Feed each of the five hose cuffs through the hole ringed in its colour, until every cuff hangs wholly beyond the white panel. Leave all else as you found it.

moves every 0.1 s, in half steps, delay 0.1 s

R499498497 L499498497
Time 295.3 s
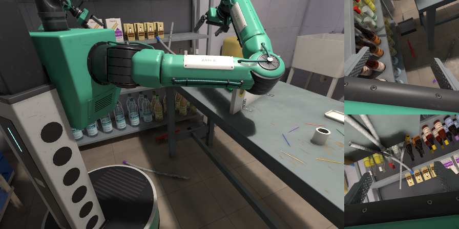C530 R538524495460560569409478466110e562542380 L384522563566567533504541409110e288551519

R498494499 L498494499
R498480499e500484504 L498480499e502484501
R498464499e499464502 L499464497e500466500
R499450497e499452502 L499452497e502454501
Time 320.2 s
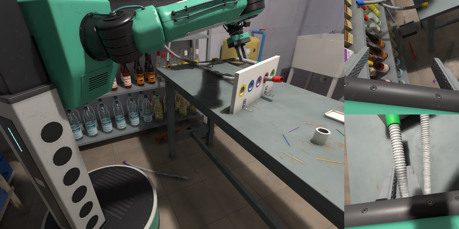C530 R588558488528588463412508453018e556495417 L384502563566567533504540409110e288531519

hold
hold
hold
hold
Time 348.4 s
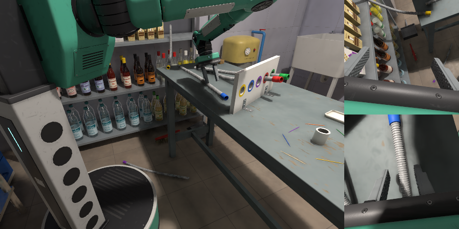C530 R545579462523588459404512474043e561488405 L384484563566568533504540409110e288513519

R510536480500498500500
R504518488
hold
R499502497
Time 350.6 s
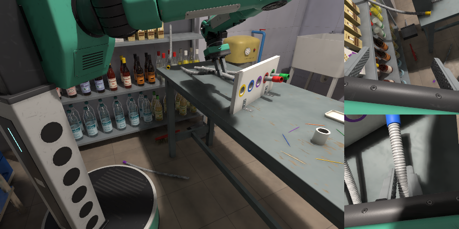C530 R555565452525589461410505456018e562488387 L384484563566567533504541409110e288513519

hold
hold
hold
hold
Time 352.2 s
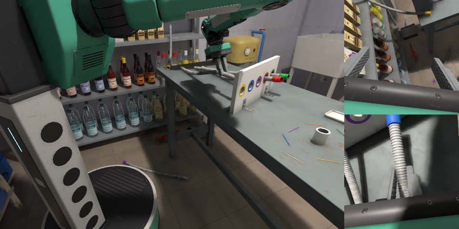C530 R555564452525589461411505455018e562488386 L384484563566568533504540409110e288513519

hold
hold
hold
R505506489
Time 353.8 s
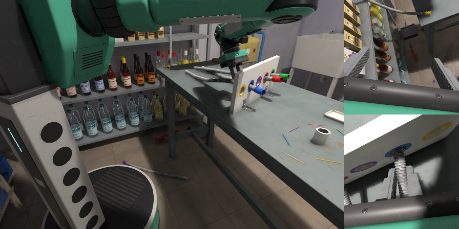C530 R567568428526588460411505454018e559495360 L384484563566567533504541409110e288513519

R504498493
hold
hold
hold
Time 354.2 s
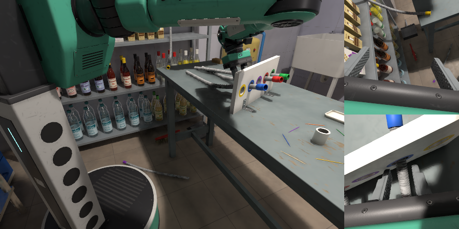C530 R569568426526588460411505454036e558496357 L384484563566568533504541409110e288513519

hold
hold
hold
R496498498
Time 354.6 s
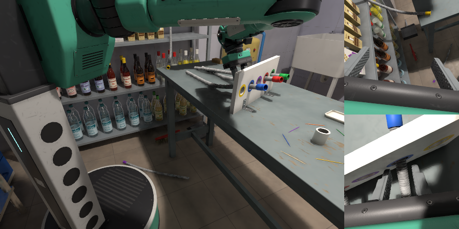C530 R569568426526588460411505454036e558496357 L384484563566568533504541409110e288513519

hold
R498498499
hold
hold
R496482504
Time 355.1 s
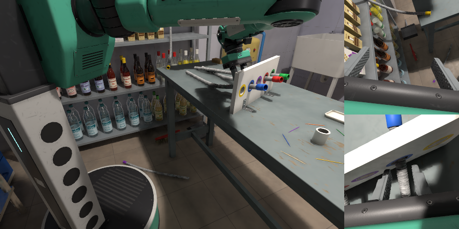C530 R569568426526588460411505454036e558496357 L384484563566568533504541409110e288513519

R489464512
R478452534504502500500
R468452555506504501500
R456468579513506502500
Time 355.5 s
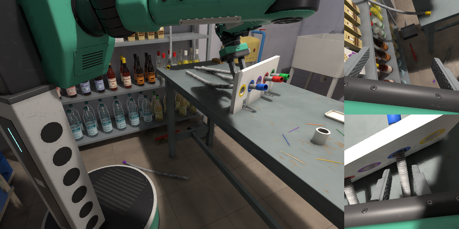C530 R566560431525589462411506455036e559495359 L384484563566568533504541409110e288513519

R449492593516508504500
R446504598518508505500
R445504600518506505500
R446502598518506505500
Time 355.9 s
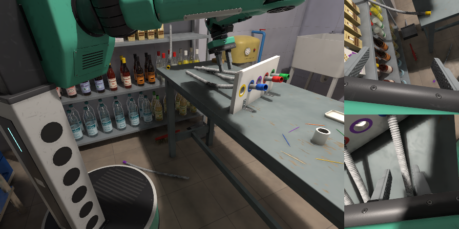C530 R555559451521593470409508460036e562489375 L384484563566568533504540409110e288513519

R446502598520508505500
R446504598520508505500e496486583
R446504598520506505503e492488588
R447502601518506505500e490490582
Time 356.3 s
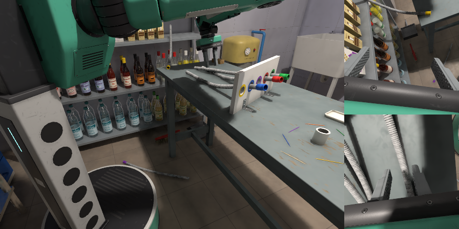C530 R543560473517597482406510466038e562487393 L384484563566568533504541409110e288513519

R448502599518508505500
R448502599521508504500
R448502599521506504500
R448502599520506505500
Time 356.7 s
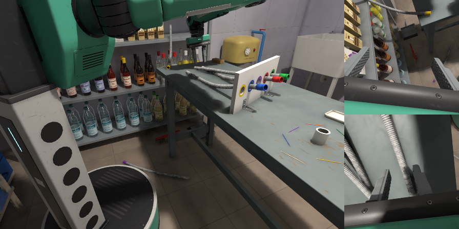C530 R531560495513599494404511473039e559485411 L384484563566568533504540409110e288513519

R448502599518506505500
R448502599518508505500e470504577
R448502599521508504500e468502573
R449500597521506504500
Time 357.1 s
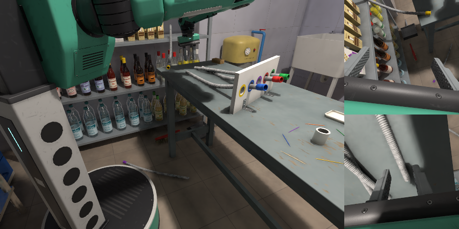C530 R519561517509599506403510480039e554487428 L384484563566568533504540409110e288513519

R450500598521506504500
R450502600520508505500
R450500600520508505503
R450500598519506503500
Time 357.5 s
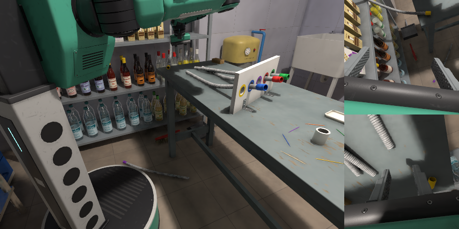C530 R508561538506598519401509486040e545489443 L384484563566568533504540409110e288513519

R450500598519506503500
R450500598521506504500
R451500596521508504500
R452498595519508503500e434514561
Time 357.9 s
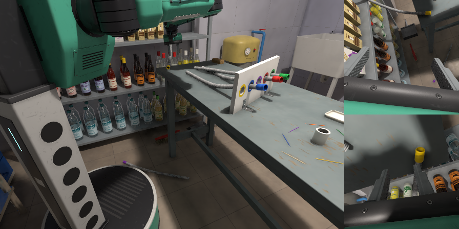C530 R496562560504595532401507492042e534493457 L384484563566568533504540409110e288513519

R458500588517506502500
R468498569514504503500
R480498544511504501500
R495496520
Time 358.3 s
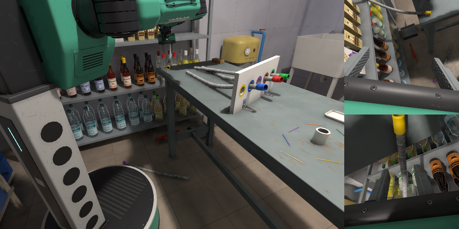C530 R487562576504592540400505497042e521496469 L384484564566567533504540409110e288513519

hold
R502498496502500501500
hold
R503500499
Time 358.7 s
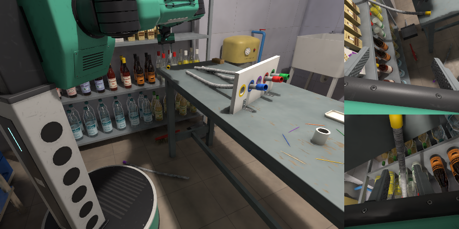C530 R486562579504591542400505498042e519497470 L384484563566567533504540409110e288513519

R502508505
R502520514500502500497
R503536524500506500500
R503550533500506500500
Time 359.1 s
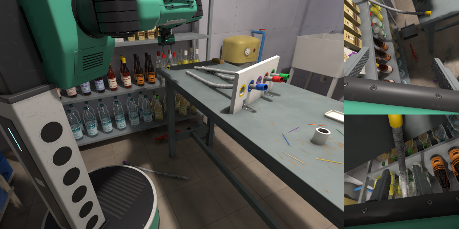C530 R487565582504591542400505499039e517498471 L384484563566567533504540409110e288513519

R505560538501506498500
R505562538503506499500
R505556530
R505548521
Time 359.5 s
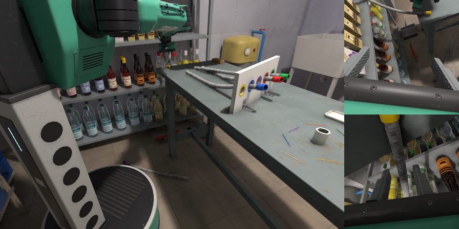C530 R487579590506591542400505504039e506508477 L384484563566568533504540409110e288513519

R504536515
R502526510
R503512504
hold
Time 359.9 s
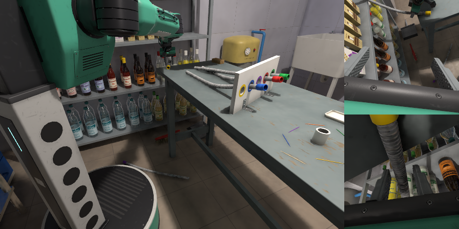C530 R488586594506590542400505504039e497515480 L384484563566567533504540409110e288513519

hold
R500498496500500500461
hold
hold
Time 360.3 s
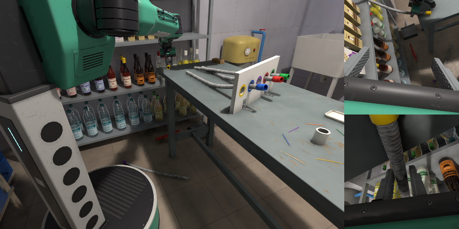C530 R488587594506590542400505504019e497516480 L384484563566567533504540409110e288513519

hold
hold
hold
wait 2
R504496493
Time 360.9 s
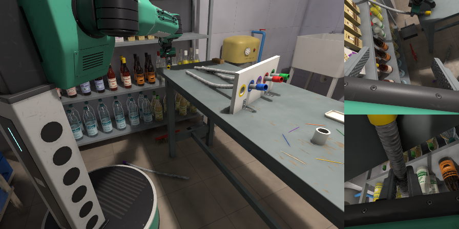C530 R488587594506590542400505504018e497516480 L384484563566567533504540409110e288513519

hold
hold
R500496496
hold
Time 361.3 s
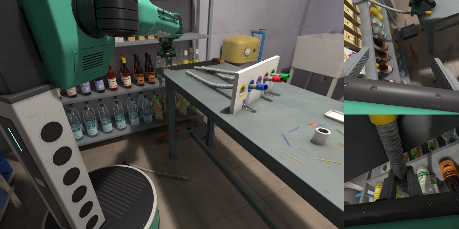C530 R489587594506590542400505504018e497515480 L384484563566567533504540409110e288513519

hold
hold
R500486482500498500500
R502474465501496498500
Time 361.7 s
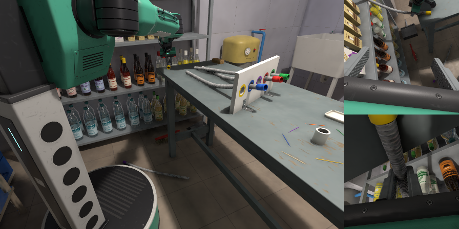C530 R488586594506590542400505504018e498515480 L384484563566567533504540409110e288513519

R503460445501492498500
R502452429499490497500
R504448421499490497500
R507452416499488497500
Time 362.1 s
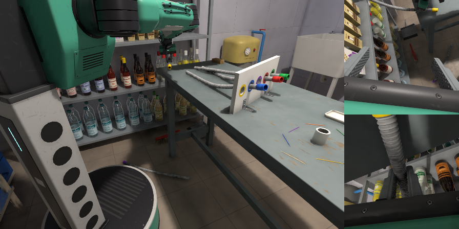C530 R489578582506590543400508498018e514507473 L384484563566567533504540409110e288513519

R511462411498484499500
R517470408496480498500
R524480404497478496500e568474436
R529488403498478495500e566476432 Le502498501
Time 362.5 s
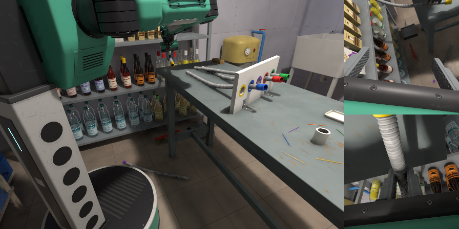C530 R491571565503590543401510488018e531499460 L384484563566567533504540409110e288513519

R530494401497478496500e561486428
R533500400496476496500e555490427
R533498403497478496500 Le505502503
R535502399497482496500e551500416
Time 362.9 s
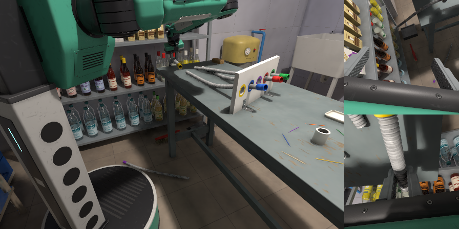C530 R498570545500591542405513471018e545494444 L384484563566567533504541409110e288513519

R538504398499490497500e545502415
R540514395499494497500 Le503502504
R540510399
R541512397501498498500
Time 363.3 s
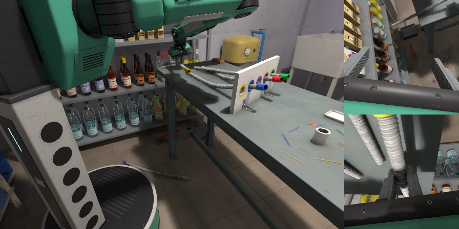C530 R506572523498591542409516463018e555493425 L384484563566568533504540409110e288514519

R541518397501498498500
R541518402
R535522412498498499500
R530524423
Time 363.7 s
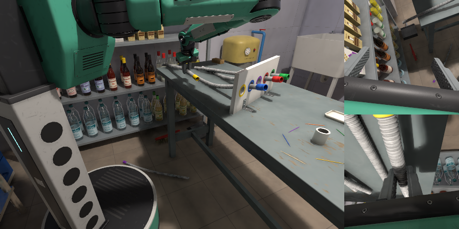C530 R516576500499590543409517461018e562496403 L384484563566567533504540409110e288513519

R528526431
R526530435e503510437
R521528446e501504449
R515520461
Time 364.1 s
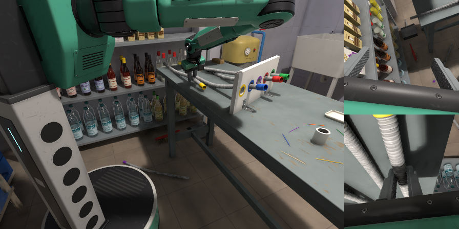C530 R522582485499591542410517461018e563498386 L384484563566567533504540409110e288513519

R509510478
hold
hold
hold
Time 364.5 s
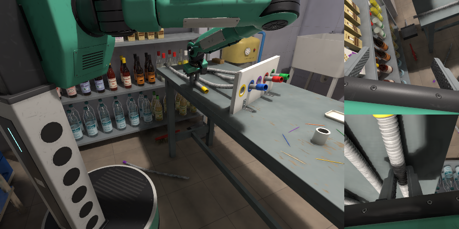C530 R524584481499591542410517461018e563499381 L384484563566568533504541409110e288513519

hold
hold
hold
R499500502
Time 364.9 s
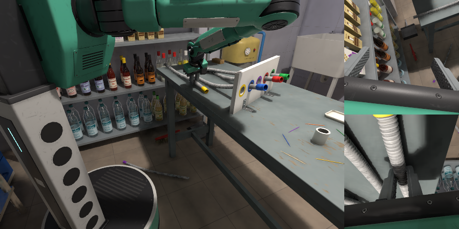C530 R524584481499591542410517461018e563499381 L384484563566567533504540409110e288513519

hold
R498498499
hold
hold
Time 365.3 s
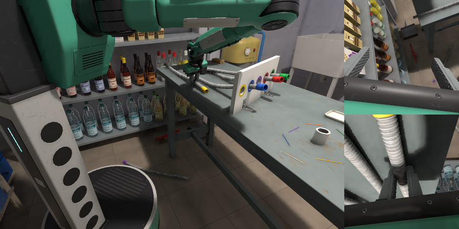C530 R524584482499591542410517461018e563499381 L384484563566567533504540409110e288513519

hold
R500500500500500500516
hold
R498494499496500498500
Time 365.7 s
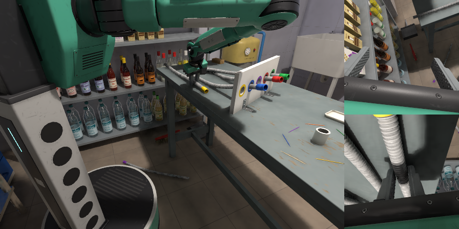C530 R524584482499591542410517461033e563499381 L384484563566567533504541409110e288513519

R498484499489502495500
R497474501481502493500
R497472501473504491500
R497478501470506489500
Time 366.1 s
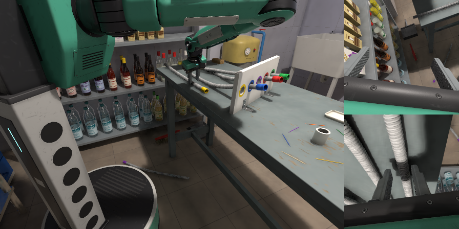C530 R524582482502594535410517460034e563497385 L384484563566568533504541409110e288513519

R498486499468506488503
R498488499466504487500
R496488500466504487500e486474585
R496488500467506486500e484472584
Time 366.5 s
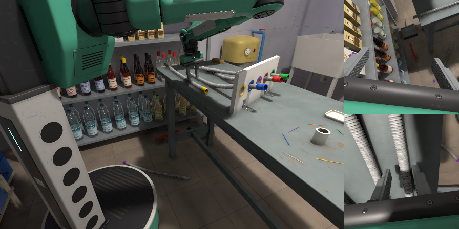C530 R523578482512599508410515460037e562493400 L384484563566568533504541409110e288513519

R496488500467506486503 Le504504502
R496486500468504488500
R496488500468504488500
R497484501470506489500
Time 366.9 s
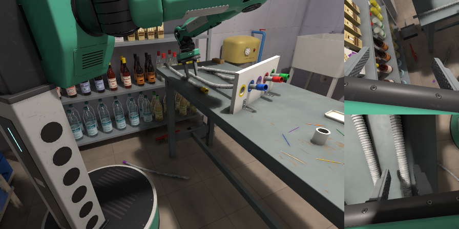C530 R522576483521597486410514459040e558489417 L384484563566567533504540409110e288513519

R496486500471506490500
R496490498478502491500
R498492499486502493503
R499496497493502496500
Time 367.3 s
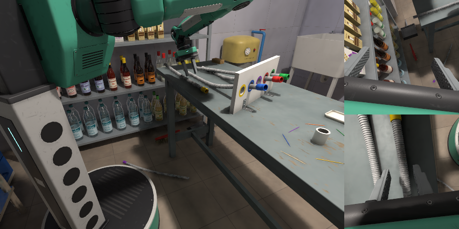C530 R521573483528589465409512459040e553487429 L384484563566567533504540409110e288513519

R501498498
hold
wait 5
R502500496
hold
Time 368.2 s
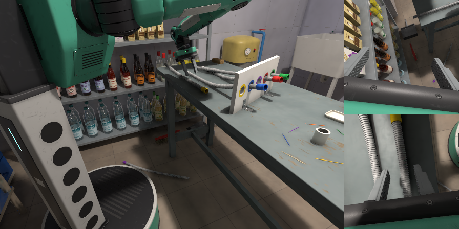C530 R521573483528589463409512460043e552487431 L384484563566567533504540409110e288513519

hold
hold
R502512492e498502504
R505528485500498500500
R510540480
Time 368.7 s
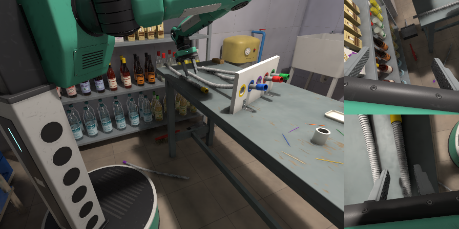C530 R522574483528589463409512460043e552487431 L384484563566567533504541409110e288513519

R514548478
R515544479
R513532484
R505516489
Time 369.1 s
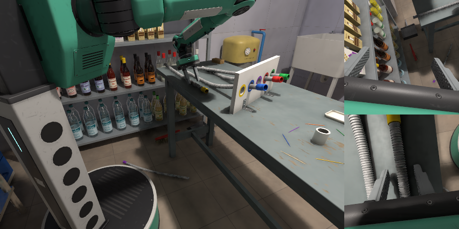C530 R524583479529589463409512459043e553491429 L384484563566567533504540409110e288513519

hold
R500504496500500500460
R500504496500500500460
R502504496500500500460
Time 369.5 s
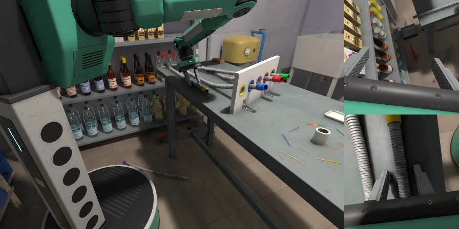C530 R525585478528589463409512459042e554492429 L384484563566567533504540409110e288513519

R504502497500500500481
hold
hold
hold
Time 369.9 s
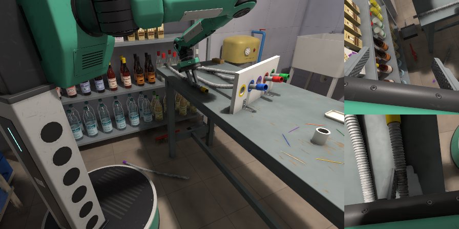C530 R525585478528589463410512459018e554493429 L384484563566567533504540409110e288513519

hold
R505488489
R510472480
R516452468499500502500
R519438454
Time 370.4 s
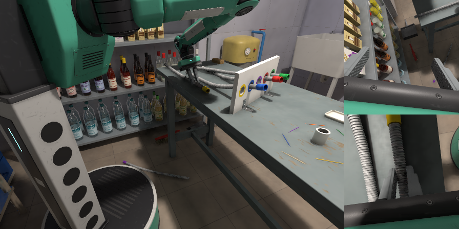C530 R526582475528589463410512459018e555491426 L384484563566567533504540409110e288513519

R527438437498498504500e520466425
R536448424498496504500
R540458417496496504500
R541466415496498504500
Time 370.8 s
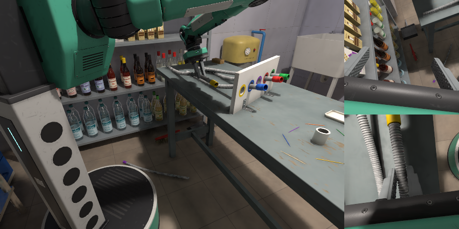C530 R533570461527589463410510457018e560485409 L384484563566567533504540409110e288514519

R538472416496498503500
R534476423496498503500
R527480442496498503500
R518486460
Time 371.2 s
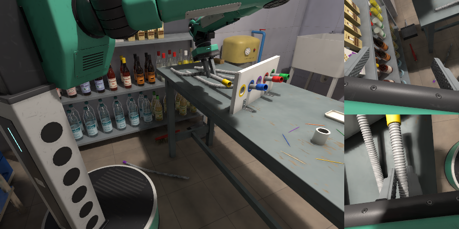C530 R541564445525589462411506455018e562486386 L384484563566567533504541409110e289514519

R508492479
hold
hold
hold
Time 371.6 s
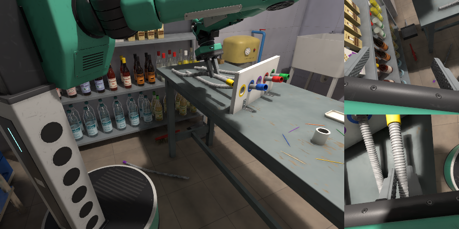C530 R543563441525589461411505455018e562488379 L384484563566568533504540409110e289514519

hold
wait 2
R498498499
hold
hold
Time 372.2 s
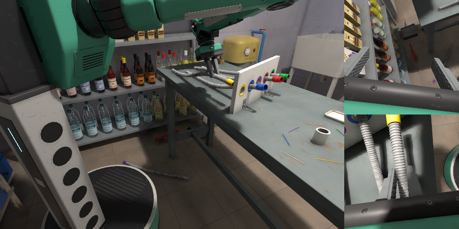C530 R543563441525589461411505455018e562488379 L384484563566567533504541409110e289514519

R504508488e500498496
R511516479500498500500
R516518472
R516518468498500499500
